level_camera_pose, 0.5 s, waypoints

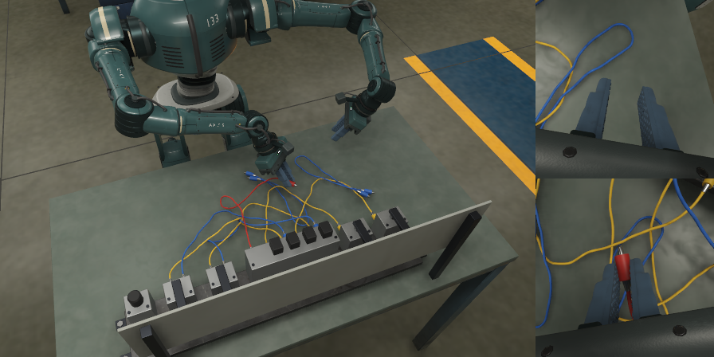R 57 935 741, 45 86 -24, -46 0 -89, 12. L 211 919 918, -48 87 7, 14 0 99, 28. Base. Camera 1056, 0 78 62, 100 0 0
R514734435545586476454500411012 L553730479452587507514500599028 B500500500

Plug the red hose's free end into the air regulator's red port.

R484711405537586466432500426000
